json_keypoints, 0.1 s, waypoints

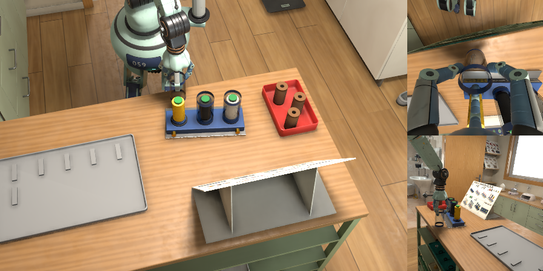R 287 176 105, 0 -1 -100, 36 93 0, 50, tips 0 -33 146, 29 17 146, -29 18 147. Base. Camera 1308 361 1276, -56 -5 -83, -10 99 1
{"arm": {"points": [286.6, 177.1, 225.1, 274.4, 143.5, 105.2, 299.7, 209.3, 104.9], "thumb": [0.0, -32.8, 146.1], "index": [28.7, 16.5, 146.4], "middle": [-29.0, 17.5, 146.9]}, "base": [0.0, 0.0, 0.000]}

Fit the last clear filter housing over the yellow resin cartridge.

{"arm": {"points": [288.6, 177.6, 259.1, 285.9, 149.2, 139.2, 291.8, 205.1, 139.0], "thumb": [0.0, -7.8, 135.4], "index": [-1.9, -0.4, 130.8], "middle": [2.8, -1.5, 130.2]}, "base": [-0.4, 0.4, 0.000]}
